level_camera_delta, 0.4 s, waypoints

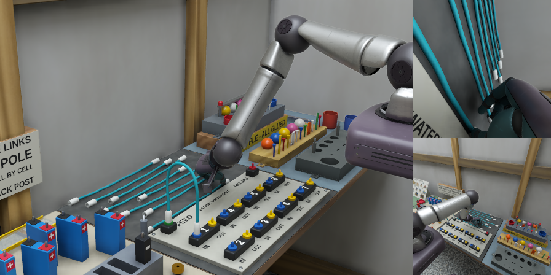R 49 695 1504, 38 74 55, -82 0 57, 13, tips 12 27 124, 15 66 126, 7 43 74, -10 41 66, -21 39 60. Base. Camera 714, 1 35 94, 100 -3 0

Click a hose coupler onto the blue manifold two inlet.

R482500514500500500488t506502500i500499500m500500499r500500500l500500500 B500500500
